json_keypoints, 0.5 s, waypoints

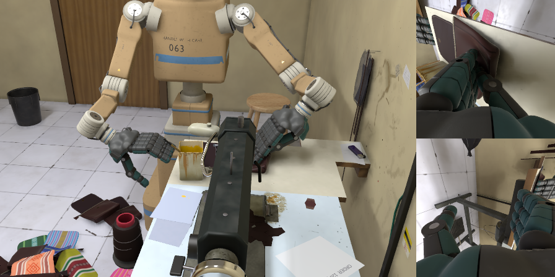R 631 -34 691, 0 82 -58, 0 58 82, 140, tips 0 -84 180, 43 81 183, 14 81 183, -14 81 183, -43 81 183. L 635 351 777, 15 -59 -80, -18 78 -61, 0, tips 0 -18 182, 43 -29 198, 14 -29 198, -14 -29 198, -43 -29 198. Camera 1755 301 1419, -88 -11 -47, -13 99 0
{"right": {"points": [630.9, -132.1, 760.4, 630.6, -80.4, 625.8, 631.2, 12.0, 756.1], "thumb": [0.0, -84.3, 180.5], "index": [42.7, 81.2, 183.4], "middle": [14.2, 81.2, 183.4], "ring": [-14.2, 81.2, 183.4], "little": [-42.7, 81.2, 183.4]}, "left": {"points": [616.3, 421.0, 872.9, 632.8, 358.4, 771.3, 636.4, 342.9, 783.4], "thumb": [0.0, -17.8, 182.1], "index": [42.7, -29.1, 197.5], "middle": [14.2, -29.1, 197.5], "ring": [-14.2, -29.1, 197.5], "little": [-42.7, -29.0, 197.5]}}

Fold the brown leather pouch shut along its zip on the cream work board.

{"right": {"points": [631.5, -131.9, 759.7, 631.1, -80.3, 625.1, 631.9, 12.1, 755.4], "thumb": [0.0, -84.8, 180.6], "index": [42.7, 80.9, 184.0], "middle": [14.2, 80.9, 184.0], "ring": [-14.2, 80.9, 184.0], "little": [-42.7, 80.9, 184.0]}, "left": {"points": [616.9, 420.1, 873.7, 632.9, 358.3, 771.6, 636.6, 342.7, 783.5], "thumb": [0.0, -55.4, 155.3], "index": [42.7, 10.7, 187.7], "middle": [14.2, -19.8, 196.3], "ring": [-14.2, -19.8, 196.3], "little": [-42.7, 18.9, 182.6]}}
